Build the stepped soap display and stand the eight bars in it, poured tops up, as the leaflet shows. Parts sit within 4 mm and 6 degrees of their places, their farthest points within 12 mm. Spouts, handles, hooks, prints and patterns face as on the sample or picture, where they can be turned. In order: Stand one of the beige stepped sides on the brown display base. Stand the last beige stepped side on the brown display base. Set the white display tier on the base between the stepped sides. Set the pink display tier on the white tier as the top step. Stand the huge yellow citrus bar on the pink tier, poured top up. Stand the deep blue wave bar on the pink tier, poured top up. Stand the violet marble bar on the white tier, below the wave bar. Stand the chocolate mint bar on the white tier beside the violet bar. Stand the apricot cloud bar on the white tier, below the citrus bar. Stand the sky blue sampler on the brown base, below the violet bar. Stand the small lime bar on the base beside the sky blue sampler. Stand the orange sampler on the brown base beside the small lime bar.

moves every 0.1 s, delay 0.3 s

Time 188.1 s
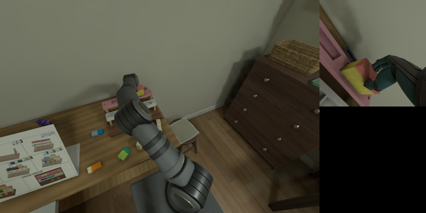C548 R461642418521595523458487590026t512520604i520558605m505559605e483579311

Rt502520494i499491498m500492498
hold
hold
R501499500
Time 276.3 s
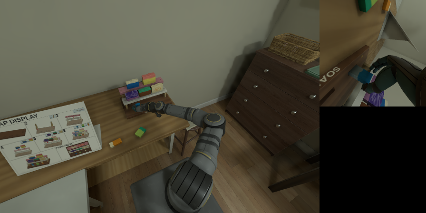C548 R465667404466547581408502460049t513509605i520571605m505571605e561613331

R500502474485519498500
R500504470486520499500
R500504466486520500500
R500505463486520500500e472463493
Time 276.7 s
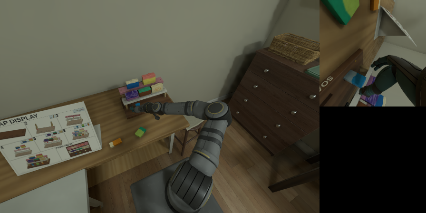C548 R465665397481558579403500476062t513502605i520577605m505577605e555593331

R500506460486520500500e473468492
R501507459486521500500e475473492
R501507458487521501500e476478493
R501506459488521501500e479483494
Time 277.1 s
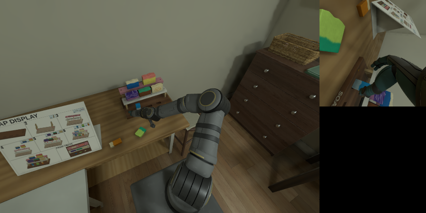C548 R466667385498571571400498499063t513502605i520577605m505577605e546580329

R501506461488521502500
R500506464489521502500
R500507468490520503500
R500506474492518503500
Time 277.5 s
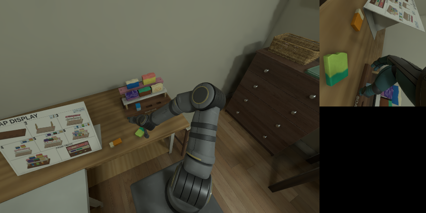C548 R467670372512579560402499521063t513502605i520577605m505577605e540574327

R501507482494514503500
R502510491496509502500
R502513498497505501500e500513509
R501510501
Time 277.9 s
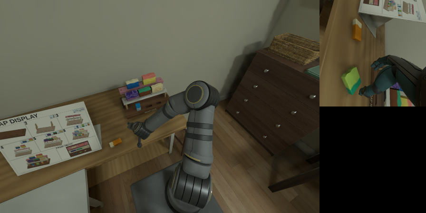C548 R468672360522587545411500545063t513502605i520577605m505577605e534572327

hold
R500502501
hold
hold
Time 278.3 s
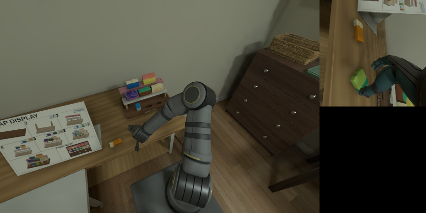C548 R468676358524588540414500551063t513502605i520577605m505577605e534575329

hold
R501505501
R502512503t500503500i500496500m500497500
R503518504501500500500t500505500i500494500m500495500
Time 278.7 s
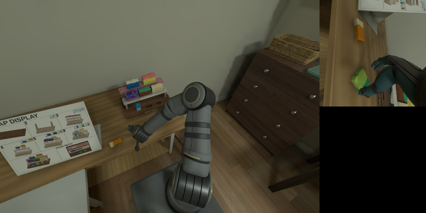C548 R468676358524588540414500551063t513502605i520577605m505577605e534576330

R503520504m500495500
R502517504i500498500m500499500
R502513503t500509500i500495500m500496500
R501508502t500502500i500499500m500499500
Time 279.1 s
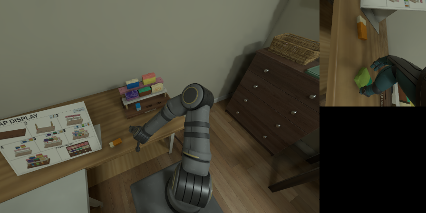C548 R469680359524588541414500551056t513505605i520573605m505574605e534579331

Rt500508500i500495500m500495500
Rt500497500i500502500m501500500
Rt500501500i500497500m500498500
R501500500t500504500i500495500m500495500
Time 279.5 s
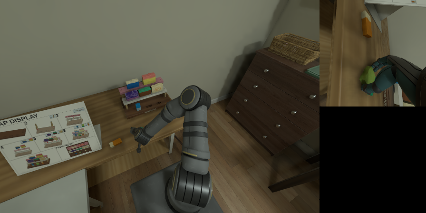C548 R469685360524588541414500551047t513510605i520570605m505571605e533583334

Rt500504500m500495500
Rt499500500i501495500m500495500
Rt500507499i500497500m500498500
Rt501516498i500494500m500495499
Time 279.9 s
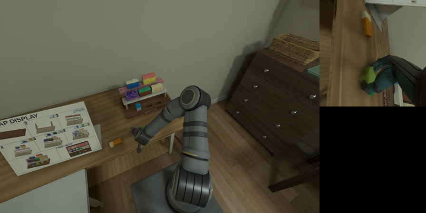C548 R469685360524588541414499551043t513512605i519567605m505567605e533583334

Rt502523495i499491499m500492498
Rt501521496
Rt501521495i499488498m500489497
Rt501519496i500489498m500490497
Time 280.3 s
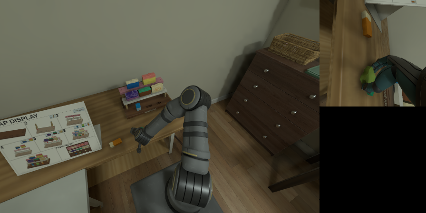C548 R469685360524588541414499551040t513514605i520566605m505566605e533583334

Rt501517497i500490499m500491498
Rt501515497i500492499m499492498
Rt501517497i499491499m499491498
R500497501499501500500t501520495i499489498m499490497
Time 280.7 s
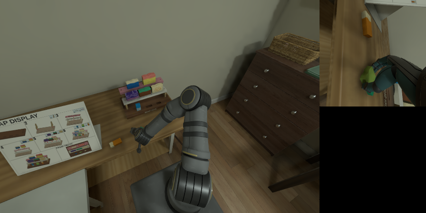C548 R469685360524588541414499551040t513514605i520566605m506566605e534583334

R500490501498503501500t502522495e503493496
R501484504496507502500t501515497i500492499m500493498e505488493
R502483508494513504500m500493499e506489493
R503484513493517507500
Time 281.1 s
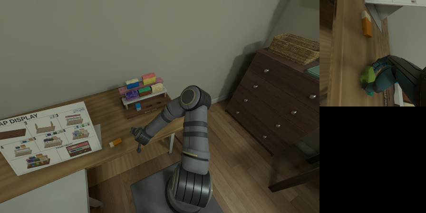C548 R469684360524588540414500552039t513514605i520566605m505566605e534582333

R504486516492520509500
R505486518493521510500t501518497i499491499m500491498
R506486520493521510500t501520496i499490499
R506487520494521511500t501522495i499489498m500489497
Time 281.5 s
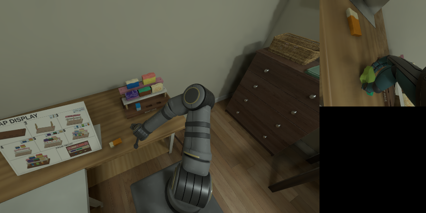C548 R470678363524593529425499566040t513513604i520566605m505566605e536579331

R507487521495520512500e512500498
R507487521496520512500e513502499
R508487523496520512500t502522495e514503499
R508487523496520513500
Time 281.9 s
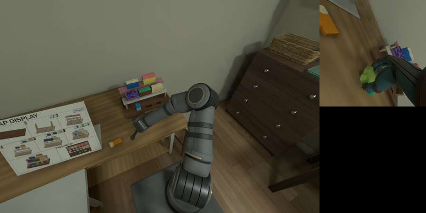C548 R471675368519597518441497580040t513513604i520566605m506566605e538577330

R508487524497520513500t501515497i499492499m499493498
R509488524498520513500
R509488524498520513500
R510489524498521513500
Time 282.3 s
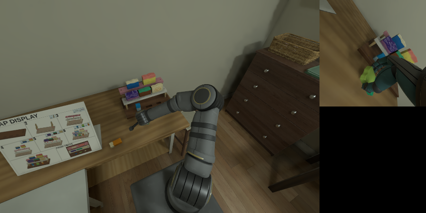C548 R473671376507599510462494592039t513513604i520566605m506566605e542579330

R509489524499521514500e510507500
R510490524499520513500e510509501
R509490523500520513500
R509490523500520513500
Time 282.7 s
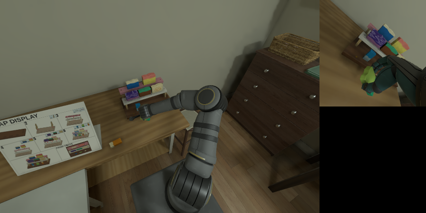C548 R476667385492599507489492599040t513513604i520566605m505566605e546580329

R508491522501520514500
R507492522501520514500
R507494521502520514500
R507495520502520513500e504511504
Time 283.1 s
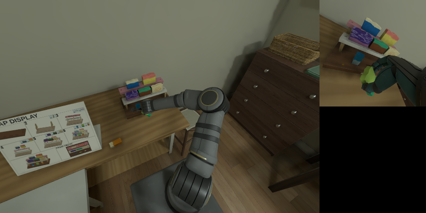C548 R478663392479597510514493599040t513513604i520566605m505566605e548582330

R507496519503520513500e503513505
R506497519503520513500
R505498518504520513500
R504499517504520513500
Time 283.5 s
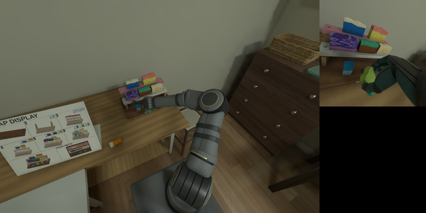C548 R480661399467593518537495593040t513513604i520566605m505566605e550586331

R503500517505520513500
R503502516505520513500
R502504516506519513500
R502505515507519512500e495519508
